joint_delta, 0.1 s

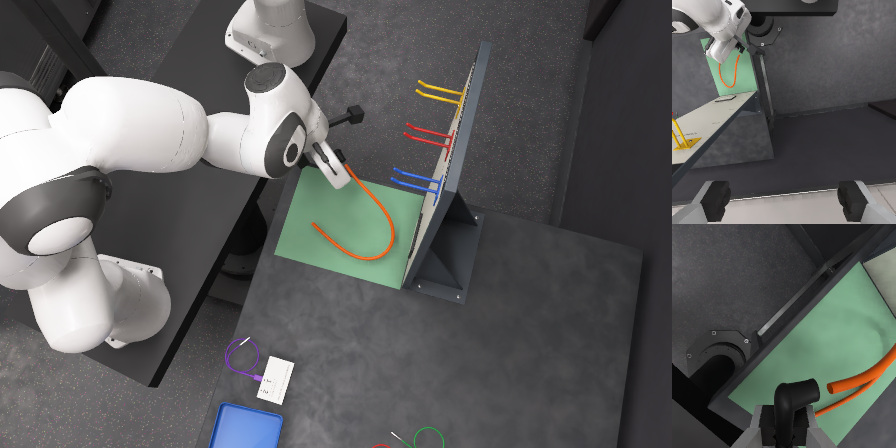R joints 49 5 9 144 -41 23 -141, 320 58 900, 32 5 -95, 79 -57 24, 11. L joints 14 -12 1 80 0 112 16, 476 242 1410, 0 0 -100, 0 100 0, 80. Camera 556 -348 1955, -15 26 -95, 91 42 -3

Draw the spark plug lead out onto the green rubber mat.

R477529515508562477363489
